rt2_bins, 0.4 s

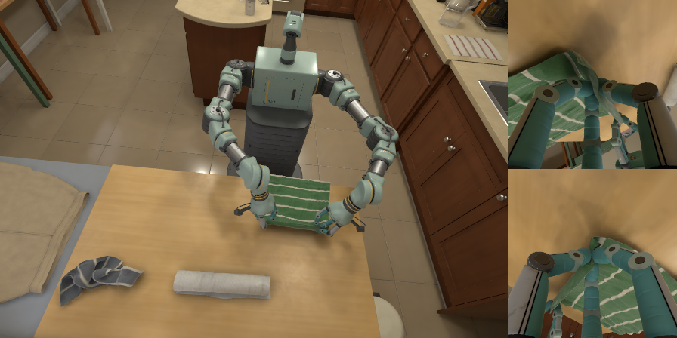R 680 -30 906, 20 24 -95, -98 4 -20, 2, tips 0 -9 143, 8 3 142, -9 4 143. L 680 175 905, 21 -46 -86, 98 10 18, 0, tips 0 10 144, 4 -3 142, -6 -4 143. Base. Camera 1111 -108 1848, -58 1 -82, -8 99 7

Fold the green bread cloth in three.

0 115 128 140 124 119 125 233 128 128 128 128 128 128 128 128 128 116 128 139 136 121 133 227 128 128 128 128 128 128 128 128 128 128 128 128
